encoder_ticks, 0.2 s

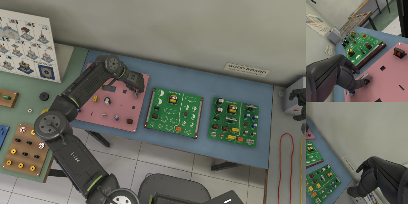R joints 153 59 -121 121 103 -69 44, 439 -199 357, 0 0 -100, 97 26 0, 29, tips 13 10 104, 12 68 105, 6 37 63, -8 34 56, -18 32 50. L joints 79 62 -91 83 123 -69 -79, 502 295 61, 0 0 -100, 0 100 0, 9, tips 13 -24 104, 13 -54 105, 5 -36 62, -8 -34 55, -18 -33 50. Torso joints 667. Base. Camera 152 145 1009, 31 7 -95, 22 -98 0
3788,2719,672,3424,3218,1259,2547,29,13,10,104,12,68,105,6,37,63,-8,34,56,-18,32,50,2950,2757,1015,2994,3452,1269,1145,9,13,-24,104,13,-54,105,5,-36,62,-8,-34,55,-18,-33,50,667,0,0,2048

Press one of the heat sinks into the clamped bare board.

3788,2719,672,3424,3218,1259,2547,30,13,10,104,12,68,105,6,37,62,-8,34,55,-18,33,50,2944,2755,1014,2991,3450,1274,1141,8,12,-25,104,13,-54,105,5,-36,62,-8,-34,55,-18,-32,50,667,0,0,2048
